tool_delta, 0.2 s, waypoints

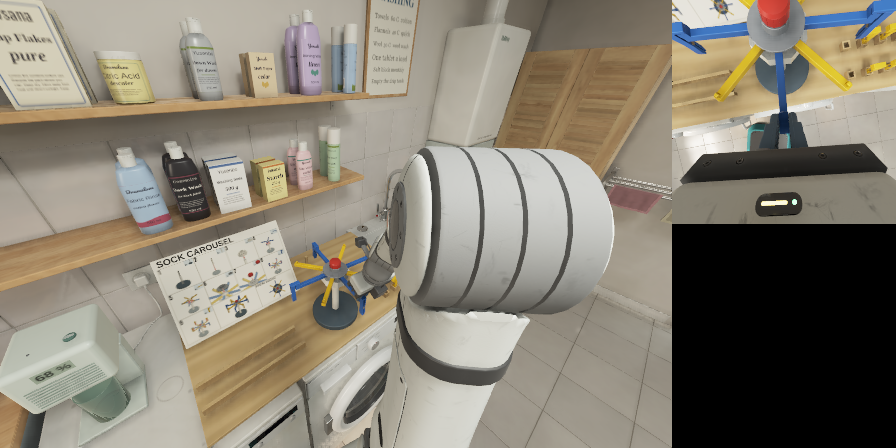R 73 533 483, -19 93 32, 85 -1 52, 13. Base. Camera 1657, 0 52 85, 100 0 0

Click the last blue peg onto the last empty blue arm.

R500500500500501500487 B500500500
